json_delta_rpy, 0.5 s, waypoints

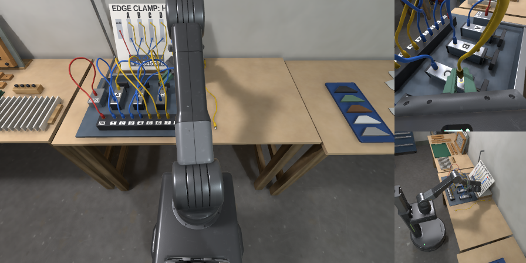R 620 171 915, -42 71 -56, 86 51 0, 12. Base. Head 0 55. Camera -95 0 1514, 57 0 -82, 0 -100 0

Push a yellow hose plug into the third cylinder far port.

{"arm": {"position": {"x": 0.5, "y": -0.7, "z": -17.4}, "rotation": {"roll": -0.1, "pitch": -0.1, "yaw": 0.0}, "grip": 0.00}, "base": {"forward": 0.0, "left": 0.1, "turn_left": 0.0}}
